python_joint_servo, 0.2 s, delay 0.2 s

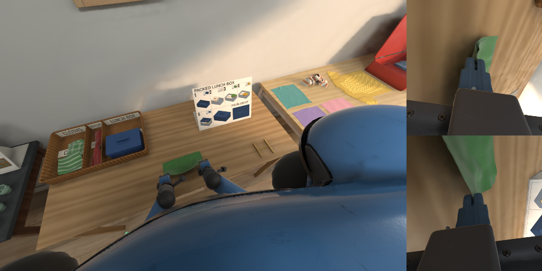R joints -37 -31 120 -28 -58 -45, 360 -115 814, 67 1 -75, 75 0 67, 2. L joints -42 -29 119 -31 -61 141, 359 98 813, 67 0 -75, 75 1 67, 2. Torso joints 686. Base. Camera 94 -24 1597, 49 -18 -85, -35 -94 0
right.servo_j([-0.645, -0.534, 2.103, -0.488, -1.005, -0.781])
right.gripper.move(0.002)
left.servo_j([-0.739, -0.500, 2.081, -0.540, -1.068, 2.456])
left.gripper.move(0.002)
torso.move(0.686)
base.move(0.000, 0.000, 0.000)

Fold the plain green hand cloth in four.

right.servo_j([-0.722, -0.565, 2.045, -0.593, -0.948, -0.629])
right.gripper.move(0.000)
left.servo_j([-0.817, -0.532, 2.024, -0.638, -1.014, 2.597])
left.gripper.move(0.000)
